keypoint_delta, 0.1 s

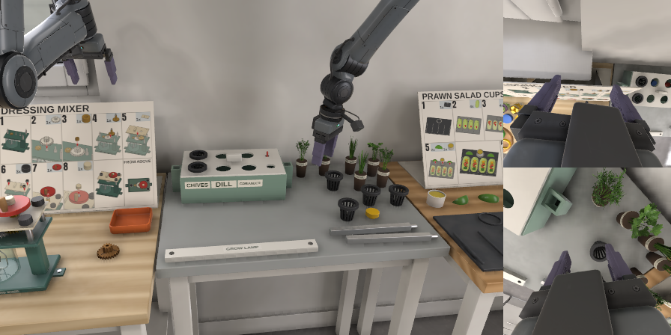R 214 504 1089, -8 100 6, 58 0 81, 66. L -428 285 1112, 0 94 34, 100 0 0, 94. Base. Camera 617, 0 45 89, 100 -1 0

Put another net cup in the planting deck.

R531515505499499499499500500 L500500500 B500500500
